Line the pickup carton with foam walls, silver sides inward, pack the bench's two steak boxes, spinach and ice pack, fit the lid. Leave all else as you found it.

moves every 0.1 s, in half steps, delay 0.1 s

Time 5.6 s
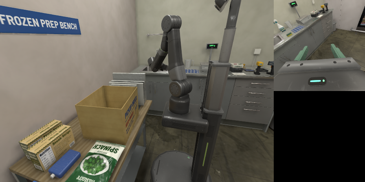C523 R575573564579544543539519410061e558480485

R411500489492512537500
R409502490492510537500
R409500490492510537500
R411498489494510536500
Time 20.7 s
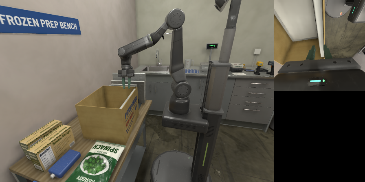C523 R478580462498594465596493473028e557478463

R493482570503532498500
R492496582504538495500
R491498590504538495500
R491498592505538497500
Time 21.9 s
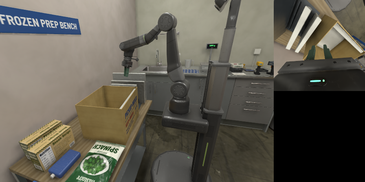C523 R472574522482597483542492410028e548480477

R493496593505538497500
R493496593505538497500
R493496593505538497500
R495496592505538497500
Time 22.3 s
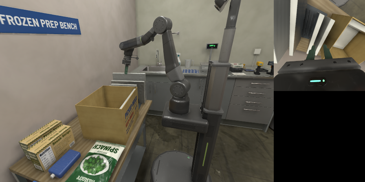C523 R471574542481598492514494401028e542484485

R494496590505538497500
R495496585506536499500
R496498575506532499500
R498496562505526497500
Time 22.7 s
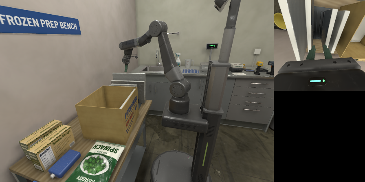C523 R469573559481598499490497400028e538487491

R497496549503520498500
R499496536502514499500
R501498525502510499500
R502498511503506501500
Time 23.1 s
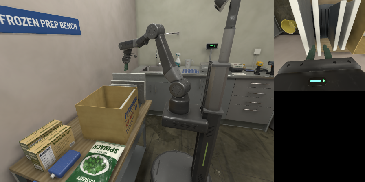C523 R469573570483599503477499403028e534490497

hold
hold
R501498497500500500500
hold
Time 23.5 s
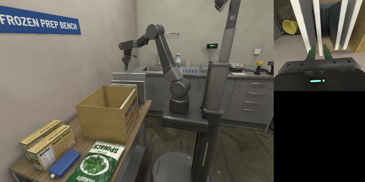C523 R469573571483598504475500403028e534490497

hold
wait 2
R502498496
R501498495
hold
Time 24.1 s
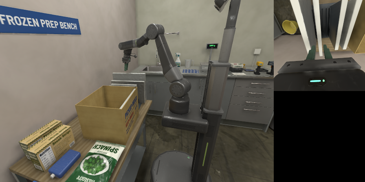C523 R469573570483599504475500403028e534490497

hold
hold
R503514498500500496514
R503536498498500492500
R502564496496500486500
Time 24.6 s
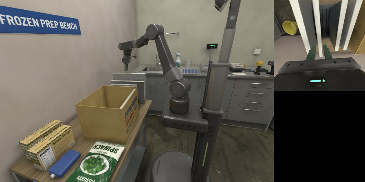C523 R469575570485599504475500403028e533491498

R507584496497500483500
R507590496496500482500
R507582496495500484500
R505564497
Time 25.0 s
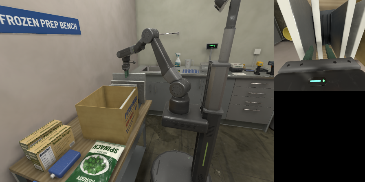C523 R470593570498600500475500403042e526497503

R503546498501500497500
R503532498
R501522497
R501512497
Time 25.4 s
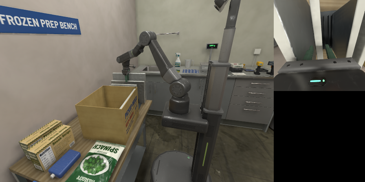C523 R470603570500600500475500403042e522501506

hold
hold
hold
R501498497500500500478
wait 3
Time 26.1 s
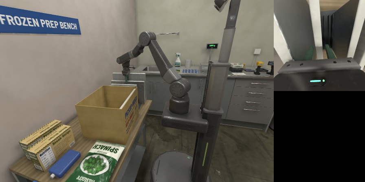C523 R470604570500600500475500403040e521501506

hold
hold
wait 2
R503478498
R503456498
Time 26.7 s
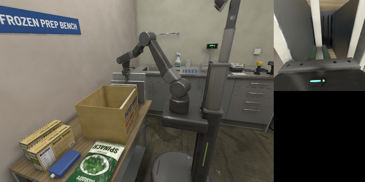C523 R470604570500600500475500403021e521501506

R502426496
R501404497
R501390497
R502388499
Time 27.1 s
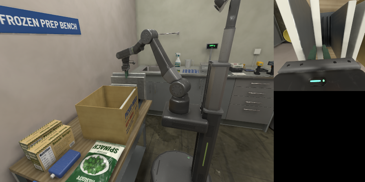C523 R470590570500600500475500403021e525497503

R502388499
R501388497
R501390497
R501390497
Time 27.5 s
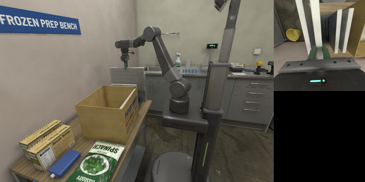C523 R470563570500600500475500403021e529493499

R501390497
R499392491
R493402474500494500500
R486418450501484502500
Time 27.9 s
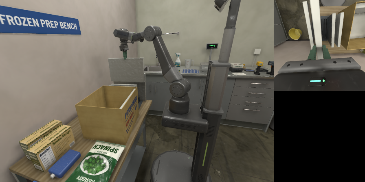C523 R470542569500600500475500403021e529493499

R479446426501474502500
R474472411501466502500
R468490402503462501500
R467496396503462501500
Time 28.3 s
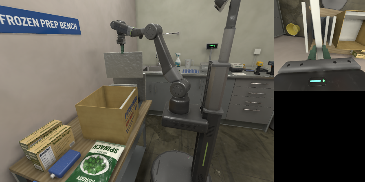C523 R464530553499600501496501400021e531489489

R466500394501462502500
R467500396501462502500
R467500396501462502500
R468500393501462502500
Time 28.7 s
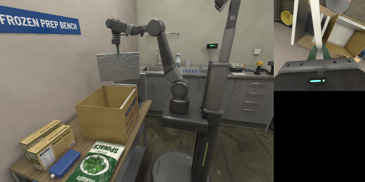C523 R457530531498600502525503403021e535485478

R469498395501462502500
R467498396501462502500
R467500396501462502500
R467500396501462502500
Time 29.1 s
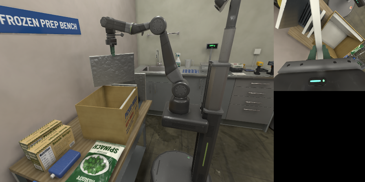C523 R450530511497600503548504412021e536484472

R468500398499462503500
R469500399499464503500
R473498409501466502500
R476498419501470502500
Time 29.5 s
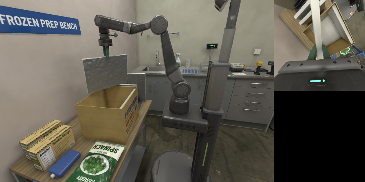C523 R442530489495600502571505429021e535484465

R480500433501476502500
R485500448501480502500
R491498463498486501500
R494498475498490501500
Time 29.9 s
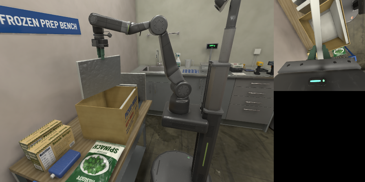C523 R437531473494600503584507446021e532485460

R498498489
hold
R504498500
hold
hold
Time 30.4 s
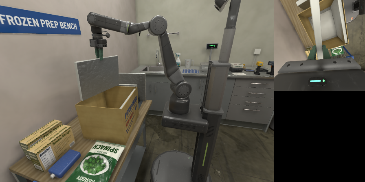C523 R436531470493600502585507448021e531485459

hold
hold
hold
R505498504
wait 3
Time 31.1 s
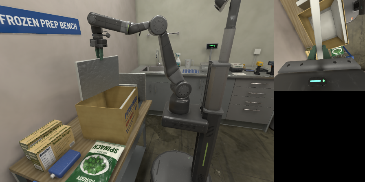C523 R436531471493600502585507448021e532485459

R499520503
R497544502
R492568502500498500500
R490582504
R491590505500498500500
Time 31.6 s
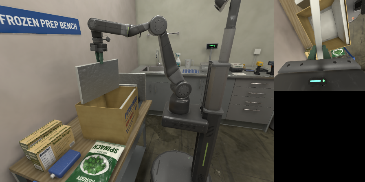C523 R435539471493600502586507449021e531485459

R491592505500498500500
R490592504500498500500
R489592505500498500500
R489590505500498500500
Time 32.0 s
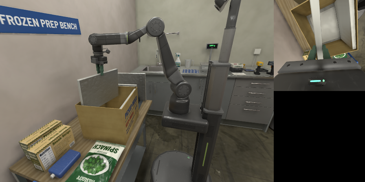C523 R432560472494600501586506450021e527487460

R490590504500498500500
R489586505500496500500
R484580505501494502500
R476568507503490501500
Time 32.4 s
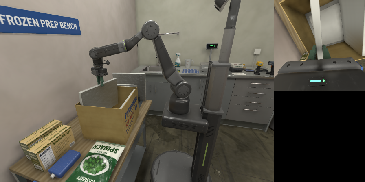C523 R429580473494600501587506452021e520491460

R472554508503484501500
R469542510501482502500
R469532510501482502500
R470520509500484500500
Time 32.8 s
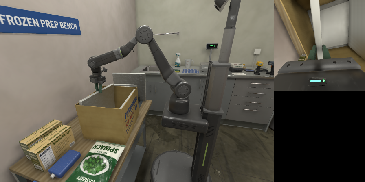C523 R422593475493600502593507463021e509498460

R472512508500486500500
R475508508501486502500
R476510507501488502500
R486514504501492502500
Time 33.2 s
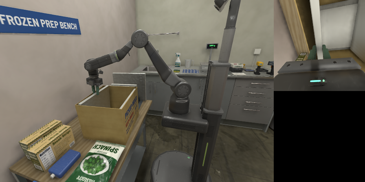C523 R416597476493600502596507473021e503503461

R497516502
R503518501
R503516501
hold
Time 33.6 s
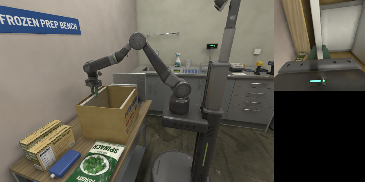C523 R414601476493600502597508476021e502504461

R503500501
hold
hold
R503498501499500498507
hold
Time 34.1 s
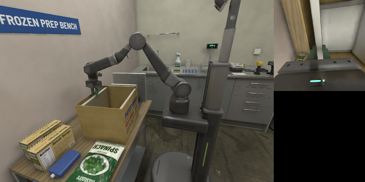C523 R414601476492600502597508476021e502504461

hold
hold
hold
R501490502
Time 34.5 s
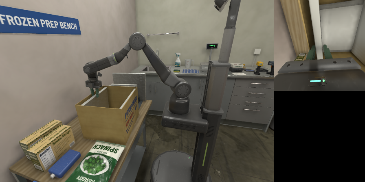C523 R414601476493600502597507476028e501504461

R501480502
R498482501
R497490502
hold
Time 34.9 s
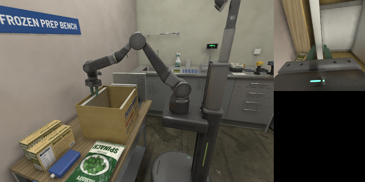C523 R414599476493600502597507475028e502504461

hold
R501498502501500502500
hold
hold
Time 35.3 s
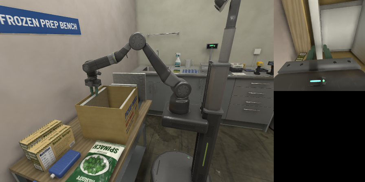C523 R414599477493600502597507476028e502504461

R500478500
R500456500
R503430501
R505416501500502500500
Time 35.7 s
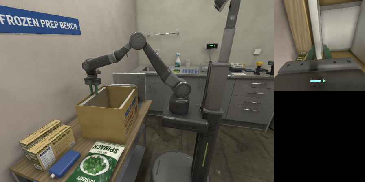C523 R413594477493600502597507476028e503503461

R513422511498508501500
R525442522498516504500
R534468533496526505500
R540486534494532506500
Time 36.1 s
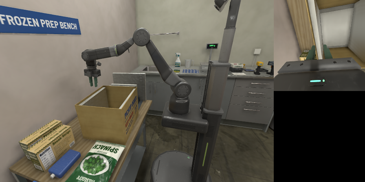C523 R416579479492600502595508470028e509498462

R542494538493536507500
R546494540493538507500
R547496542494538506500
R545496543495536508500
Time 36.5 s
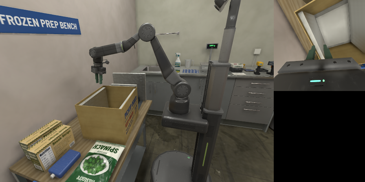C523 R425577488487599499581511443028e520491466

R545496543494536509500
R547494542493538507500
R547494542494538506500
R545496543494536506500
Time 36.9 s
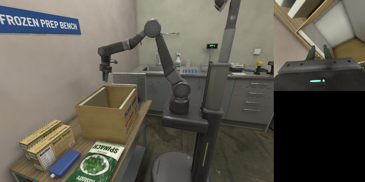C523 R434576496481598499564511424028e527487469

R545496543494536506500
R545494543495538508500
R547494542495538508500
R547494542493536507500
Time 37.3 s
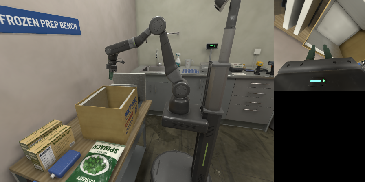C523 R443576505476597501540510409028e536484471

R545496543493536507500
R545496543494538506500
R547494542495538508500
R546494540495536508500
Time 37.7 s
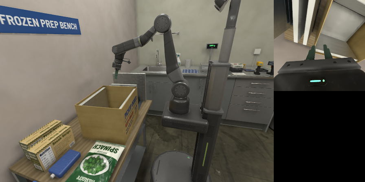C523 R452575515472596503513507401028e543481472

R542494538494532506500
R537496534494530506500
R532498530496526505500
R526498524498520504500
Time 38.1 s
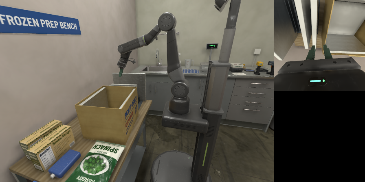C523 R462574524467594507485502401028e551479472

R519498516498514501500
R513498511498510501500
R508498505
R503498501500502500500
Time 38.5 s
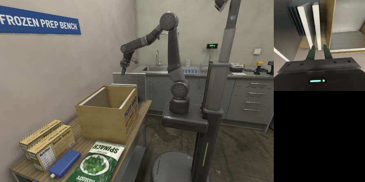C523 R465574527467594508476500403028e552479472

hold
hold
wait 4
R501500497
hold
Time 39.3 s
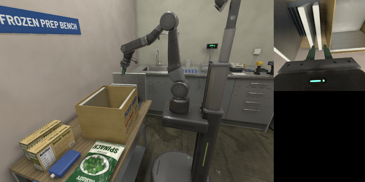C523 R465574528467594509475500403028e552479472

hold
hold
R497516502500500500514
R490536504
R484562505
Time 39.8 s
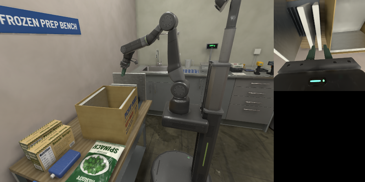C523 R465576528467594509475500403028e551479473

R480582505
R480590505
R482584504
R490566504
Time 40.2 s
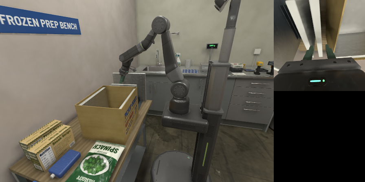C523 R460594529467594508475500403042e540483478

R498548501501500502500
R502534499
R501524497
R502512499
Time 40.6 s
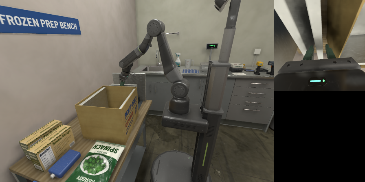C523 R459605529467594509475500403042e532487482

hold
hold
hold
R502498499500500500477
hold
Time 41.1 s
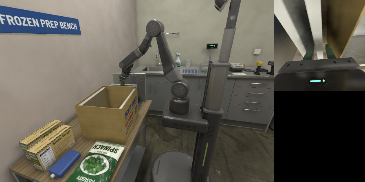C523 R459605530467594509475500403042e532487482

hold
hold
hold
hold
hold
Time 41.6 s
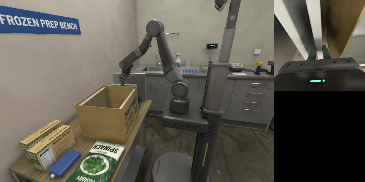C523 R459605530467594509475500403020e532487482

hold
R502482499
R502460499
R503432498
R503412498
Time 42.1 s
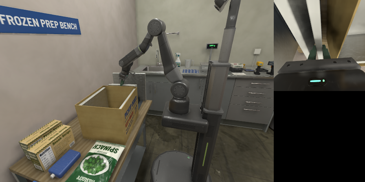C523 R459597530467594509475500403020e537485480

R502398499
R502396499
R503396498
R503394498
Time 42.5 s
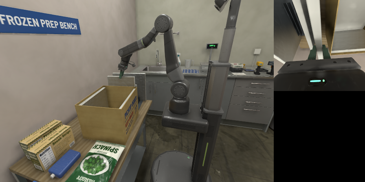C523 R459578529467594509475500403020e545481476

R502394499
R502396499
R502396499
R502394499
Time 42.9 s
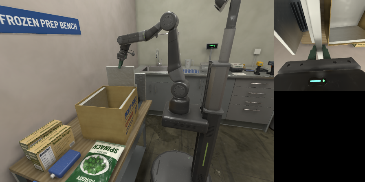C523 R460552529467594509475500403020e554479472

R501396495
R499402487
R493432458504500500500
R487466428506500499500
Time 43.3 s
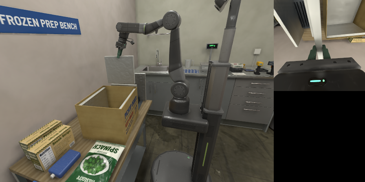C523 R459533526467594510475501403020e556478469

R485488418506500499500
R487498426506500499500
R490502441504498500500
R492502453503498501500
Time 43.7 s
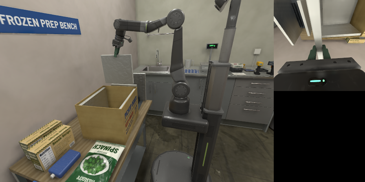C523 R456532510468594514475506403020e560477465

R495500468502500499500
R498500478
R498500489500500500500
R501500497
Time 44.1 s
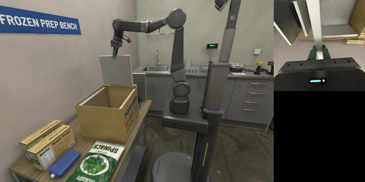C523 R455532505468594515475507403020e560477464

hold
hold
hold
R501516502
R503532505
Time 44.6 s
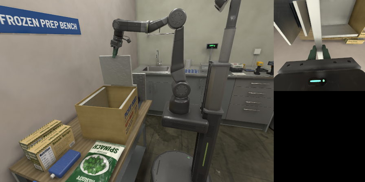C523 R455532505468594515475507403020e560477465

R504538507
R503536505
R502534503
R501532502
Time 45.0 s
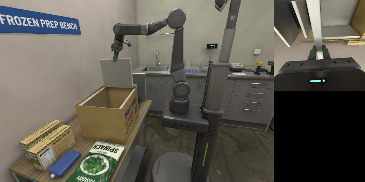C523 R455540506468594515475507403020e560477465

R503528501
R503524501
R503516501
hold
